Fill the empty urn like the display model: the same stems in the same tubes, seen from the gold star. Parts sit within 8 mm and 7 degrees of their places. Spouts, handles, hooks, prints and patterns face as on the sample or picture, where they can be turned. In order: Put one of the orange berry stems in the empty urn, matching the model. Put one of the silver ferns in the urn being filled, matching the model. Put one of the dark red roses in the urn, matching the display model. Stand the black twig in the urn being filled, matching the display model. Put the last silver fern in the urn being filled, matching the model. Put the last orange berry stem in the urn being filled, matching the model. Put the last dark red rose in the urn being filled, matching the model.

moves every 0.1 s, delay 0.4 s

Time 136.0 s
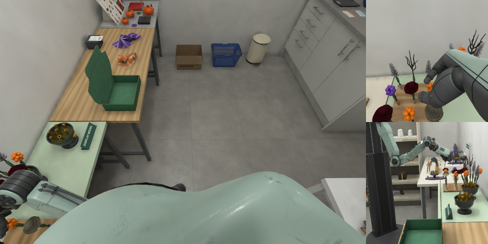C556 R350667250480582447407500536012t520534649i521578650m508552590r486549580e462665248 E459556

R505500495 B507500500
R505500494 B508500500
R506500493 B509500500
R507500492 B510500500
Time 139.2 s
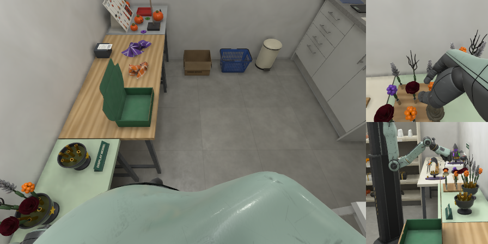C556 R379667216480582447406500535012t520534649i521578650m508552590r486549580e492670237 E459556

R503500495 B506500500
R502500497 B504500500
R502500498 B503500500
hold
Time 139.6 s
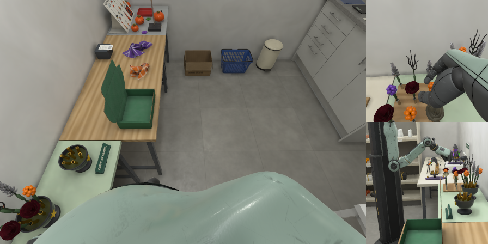C556 R381667213480582447406500535012t520534649i521578650m508552590r486549580e495670237 E459556

R501499499
hold
hold
hold
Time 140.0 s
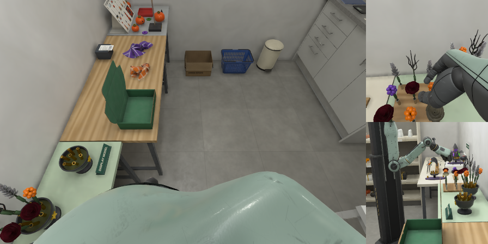C556 R382667212480582446406500535012t520534649i521578650m508552590r486549580e496670237 E459556

E507500
E527499
E556498
E589497
E617495
E639495
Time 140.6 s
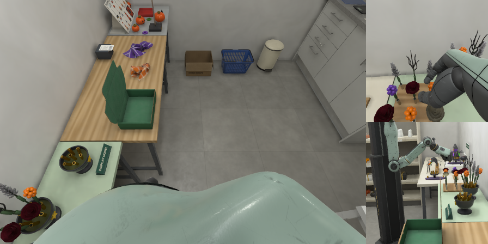C556 R382667213479582447407500536012t520534649i521578650m508552590r486549580e496670237 E459556

E650494
E650494
E639495
E618496
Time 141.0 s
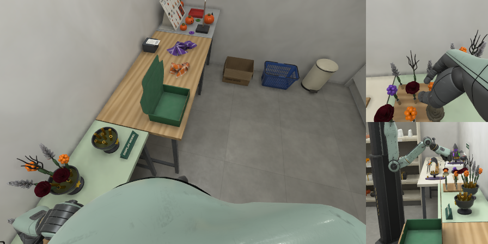C555 R384668251463582456423500564012t520534649i521578650m508552590r486549580e499670238 E478555

E589497
E554498
hold
hold
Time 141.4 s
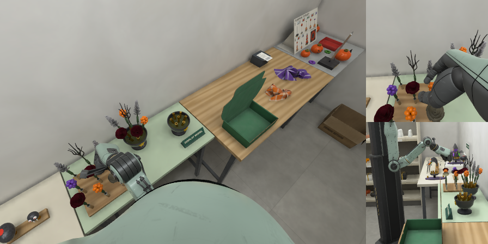C554 R421668316444582487477500597012t520534649i521578650m508552590r486549580e506671237 E515554

hold
hold
hold
hold
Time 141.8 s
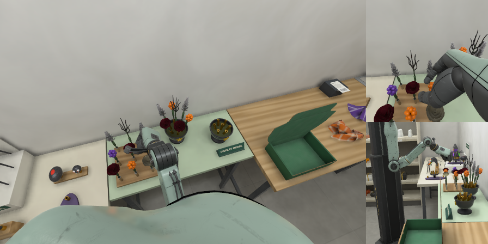C553 R452668336443582504507500600012t520534649i521578650m508552590r486549580e508671235 E532553

R506507505500500503500
R513516510501500505500
R521527516501500507500
R525534521501500509500
R526539525501500510500
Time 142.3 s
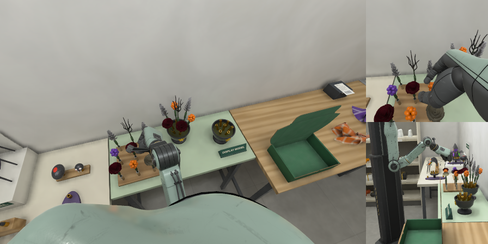C553 R454669338442581505508500600012t520534649i521578650m508552590r486549580e508671234 E533553

R524542526502500509500
R517545524502501510500
R508546520502501510500
R496540513503501509500
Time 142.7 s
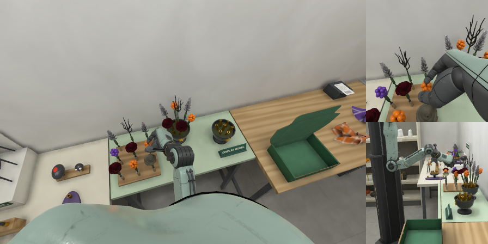C553 R462681345433574505507500600012t520534649i521578650m508552590r486549580e508671231 E533553

R486532506502501507500
R481525501501500504500
R480519500
R482515501
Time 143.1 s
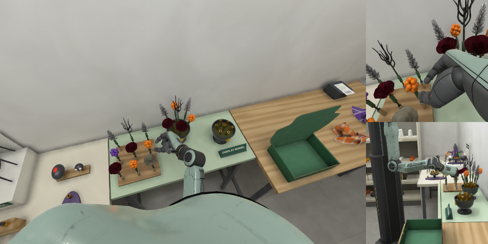C553 R466701355421561507507498600012t520534649i521578650m508552590r486549580e507671235 E533553

R486512501
R492507500
hold
hold
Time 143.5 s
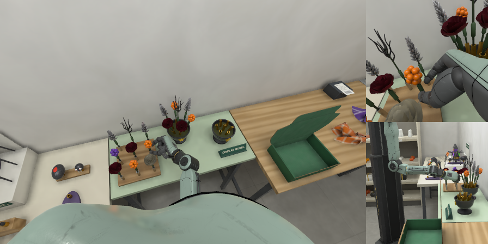C553 R459710356419558507507497600012t520534649i521578650m508552590r486549580e507671235 E533553

hold
Rt500502500i500498500
Rt500505500i500494500
hold
Rt500505500i501494500
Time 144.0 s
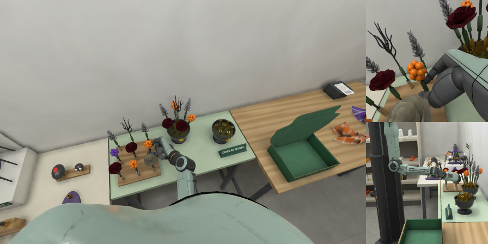C553 R456712356419559508508497600012t520534649i521578650m508552590r486549580e507671236 E533553

Rt500505500i501494500
Ri501494500
Rt500505500i501494500
Rt500503499i500496499m500500499r500500499
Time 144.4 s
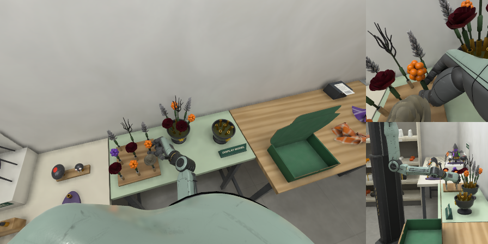C553 R456712356419559508508497600005t520539649i521573650m508552590r486549580e507671236 E533553

Rt500507497i501494497m500500496r500500497
Ri501494497r500500496
R500498501t500509498i501491498m500500496
R500489501500498500500i501491498m500500496r500500497
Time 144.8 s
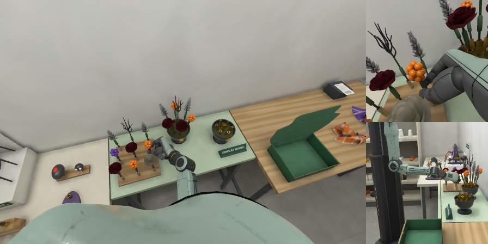C553 R456712356419559508508497600000t520541649i522568651m508552590r486549580e507671236 E533553

R500479501500496500500t501508499m500500496r500500497
R500471501500495500500
R502467500500495500500m500500496r500501497
R510466496498498499500
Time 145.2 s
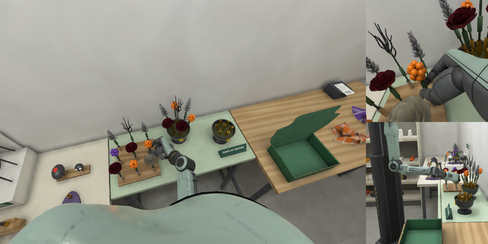C553 R456710356419559507506497600000t519542649i522568651m508552585r486549576e507671236 E533553

R519467491497502497500m500500497r500501497
R530467490497505496500m500501498r500501497
R538467492497506497500
R544471496498505497500
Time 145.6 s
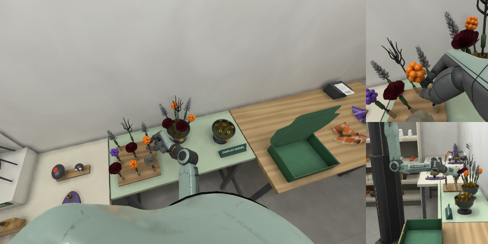C553 R458696355420559502501498600000t519542649i522568651m508553580r486549572e507671238 E533553

R546476501498505497500
R548479506498505497500
R549482510498504497500
R550486514498503497500
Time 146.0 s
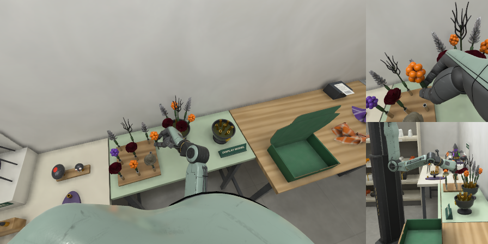C553 R474683352423564506509502600000t519542649i522568651m508554578r486550569e507671236 E533553

R550489519498503498500
R549493523498503498500
R547495526497503498500
R545498528497503498500
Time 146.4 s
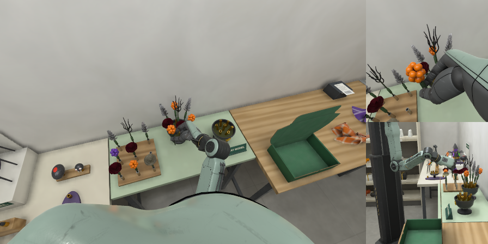C553 R493675355426567509516504599000t519542649i522568651m508554578r486550569e508671241 E533553

R544501531497503499500
R542503533497502499500
R540505535497502499500
R539507537497502499500
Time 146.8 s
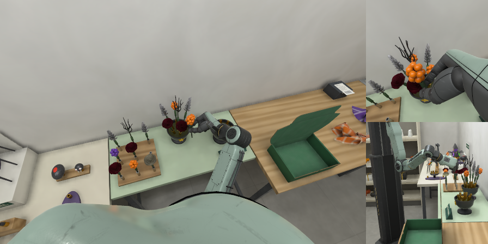C553 R514673365428569510520507598000t519542649i522568651m508554578r486550569e516669256 E533553

R537509538497502499500
R533510536497502499500
R529511534497502499500
R525511532497502499500
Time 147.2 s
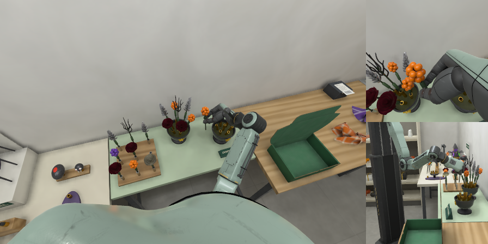C553 R532674380428569508523512597000t519542649i522568651m508554578r486550569e527663272 E533553

R522511530497502500500
R520512527497502499500t502509498
R517511521
R512508515499501499500
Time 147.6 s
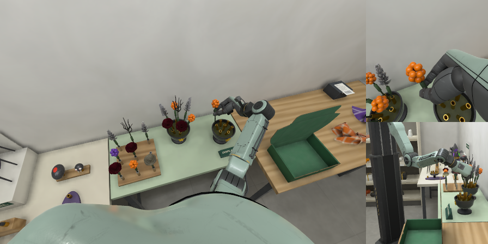C553 R546679395428569506524517596000t519542649i522568651m508554578r486550569e538653288 E533553

R506504507499501499500
R502501502
hold
hold
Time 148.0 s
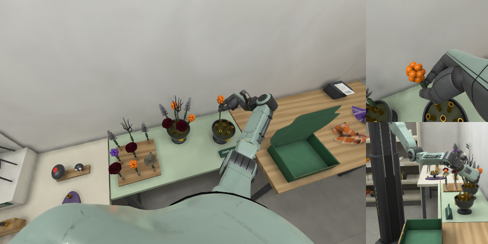C553 R555683406428569504525521595000t519542649i522568651m508554578r486550569e546641299 E533553

R500503500499501500500
R500505499497501500500
R500507498
R501508498
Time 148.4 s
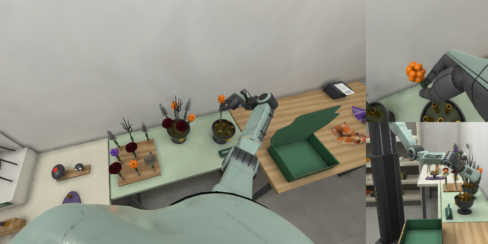C553 R556684407429570504526521594000t520542649i522568651m508554578r486550569e547638302 E533553

R501506498
hold
R500500500
hold
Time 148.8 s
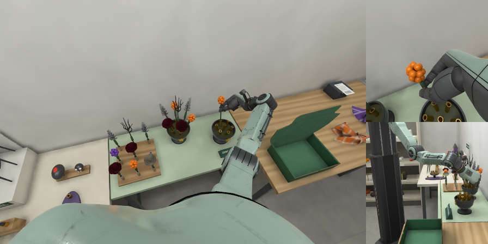C553 R556687406429570502527524593000t520542649i522568651m508554578r486550569e547638302 E533553

R500501500
R501505498
R501511496
R502515495
R502515495
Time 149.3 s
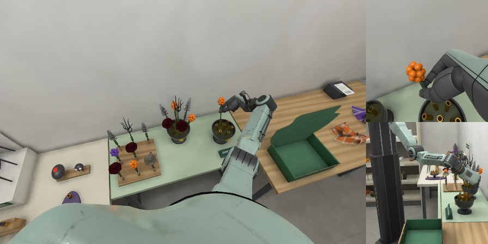C553 R556688406429570503527524593000t520542649i522568651m508554578r486550569e547638302 E533553

R501512496
R501508497t502507498i501494498
R501504498t500502499i500498499
R501501499t500499500i500501500
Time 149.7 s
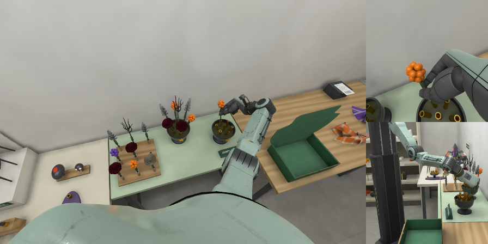C553 R557693404429570502526524593000t520542649i522568651m508554578r486550569e547639301 E533553

hold
R503499500t500499500i500501500
R508493500t500499500i500501500
R512485500t500497500i500503500
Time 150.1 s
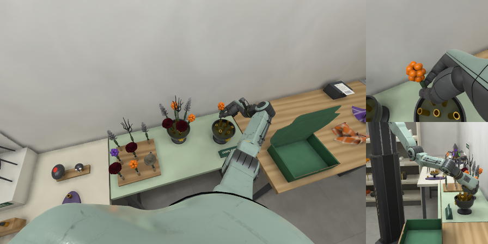C553 R557696404429570503527524593001t520541649i521569651m508554578r486550569e547639300 E533553

R514481499t500494500i499507500m500500502r500499503
R513482497500501500500t500493499i499508499m500499506r500499506
R505490491501503498500t500496499m500500505r500498507
R496499484501505497500m500502505r500499507
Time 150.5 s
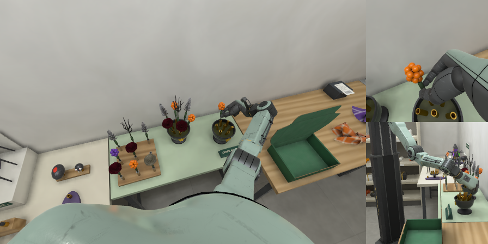C553 R560694403429570503527524593003t520540649i522570651m508554578r486550569e548638300 E533553

R489504479501506497500m500500503
R484506476501506497500m500500503r500500503
R480510474501507497500
R476511472501507498500i500499500m500500502
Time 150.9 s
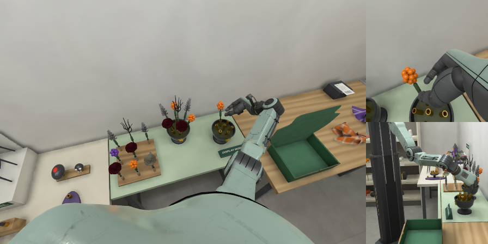C553 R563688400431572506532522592013t520534649i521578650m508554584r486548576e547643295 E533553

R471513470501507498500
R467514469501507497500m500500502
R461515468501507497500m499499502
R458515469501507497500t500501500
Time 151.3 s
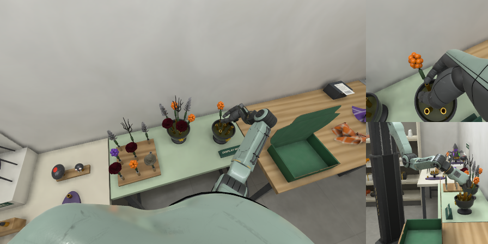C553 R556691390435575514541519589013t520534648i521578650m508553587r486548579e539654284 E533553

R455515471501507497500
R454513473501506498500
R452512475500506498500
R451510478500505497500
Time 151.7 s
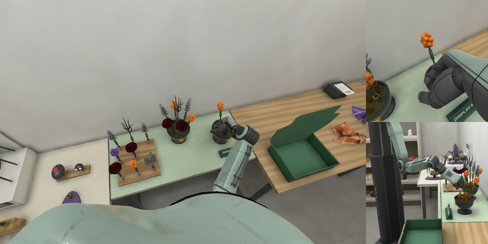C553 R539698375442578524553514583012t520534648i521578650m508553589r486548579e519668260 E533553

R451509481501505497500
R452507484501504497500
R453505488500503497500
R455504492500503497500
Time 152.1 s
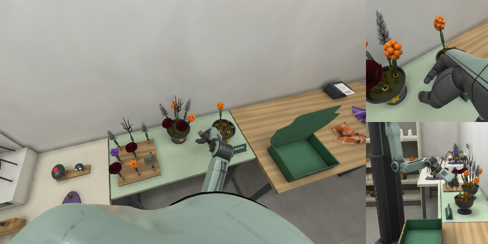C553 R518703365449580530562511578011t520535648i521577650m507552590r486548579e508671240 E533553

R455502495501503497500
R455501497501502497500
R454500500500502498500
R451498505500501497500
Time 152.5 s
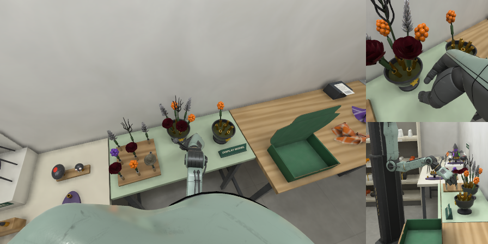C553 R500705360455583533567507574011t520535648i521577650m507552590r486548579e507671231 E533553

R448496510500501496500
R449496516500500497500
R453496521500499497500
R464499524500499498500
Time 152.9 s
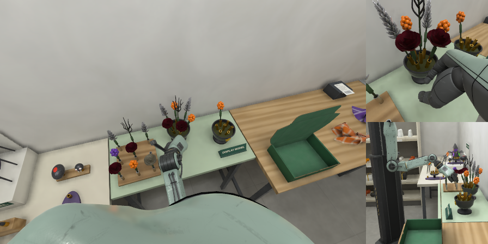C553 R478706359461585536570502571011t520535648i521577650m507552590r486548579e509671234 E533553

R474504524500500499500
R482510520
R487513515t500501500i500499500
R490514511
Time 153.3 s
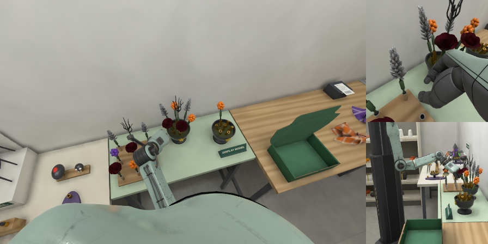C553 R458704368466586537570498571011t520535648i521577650m507552590r486548579e501670249 E533553

R491512509t500505499i500495499m500500498r500500498
R494507505t500502500i500498500m501500500r500500501
Rt500502500i500498500r501500500
Rt500498501i500501501m500500501r500500501
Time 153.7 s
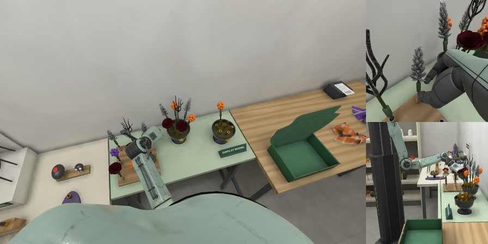C553 R451710375466587537570498571010t520536648i521577650m507552589r486548579e496669256 E533553

R501499500t500501500i500499500
Rt500499500i500501500
hold
hold
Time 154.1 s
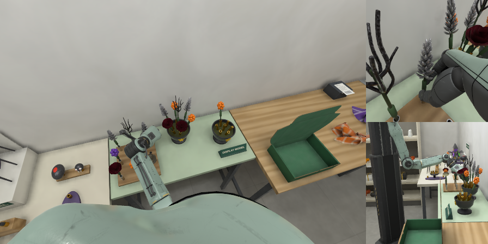C553 R449712376466587537570498571006t520538648i521575650m508552589r487548579e495668258 E533553

R499500501
Rt500503500i500497500
Rt500504500i500496500
Ri500496500
Rt500504500i501495500
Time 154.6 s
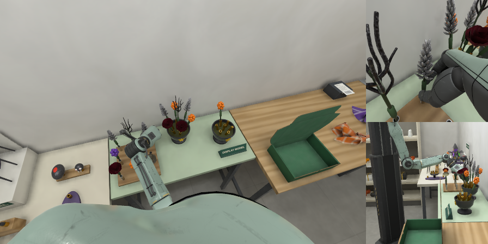C553 R450712377466587537570498571008t520537648i521575650m508552589r486548579e495668258 E533553

Rt500503500i501495500
Rt500503500
Rt500501499i500498499
Rt500505498i500495498m500500497r500500497
